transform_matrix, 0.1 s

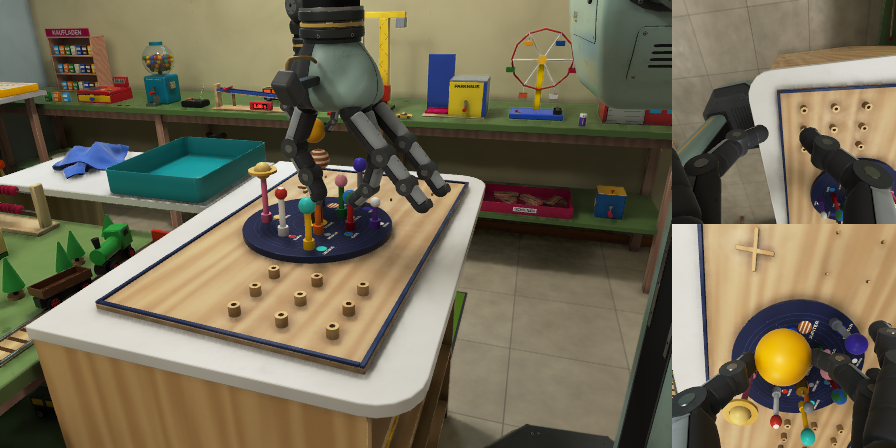R 597 -185 190, -2 -1 -100, -100 -10 2, 43, tips 0 -32 145, 23 79 144, 0 29 146, -23 83 143. L 406 360 252, 0 0 -100, 96 -28 0, 27, tips 0 23 145, 23 -103 129, 0 -22 146, -23 -103 129. Base. Camera 276 857 435, 24 -89 -40, -97 -25 -3
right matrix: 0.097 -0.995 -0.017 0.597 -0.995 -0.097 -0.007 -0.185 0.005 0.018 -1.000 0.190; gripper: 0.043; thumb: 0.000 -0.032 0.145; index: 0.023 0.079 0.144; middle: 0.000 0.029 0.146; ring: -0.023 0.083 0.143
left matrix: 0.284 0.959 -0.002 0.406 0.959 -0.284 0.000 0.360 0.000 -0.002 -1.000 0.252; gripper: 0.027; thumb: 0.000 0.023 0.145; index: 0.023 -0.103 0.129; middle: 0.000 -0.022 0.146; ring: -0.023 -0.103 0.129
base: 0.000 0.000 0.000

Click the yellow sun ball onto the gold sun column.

right matrix: 0.098 -0.995 -0.021 0.583 -0.995 -0.098 -0.003 -0.142 0.001 0.021 -1.000 0.210; gripper: 0.028; thumb: 0.000 -0.019 0.142; index: 0.023 0.079 0.145; middle: 0.000 0.009 0.141; ring: -0.023 0.080 0.145
left matrix: 0.284 0.959 -0.001 0.407 0.959 -0.284 0.001 0.360 0.001 -0.001 -1.000 0.252; gripper: 0.028; thumb: 0.000 0.023 0.144
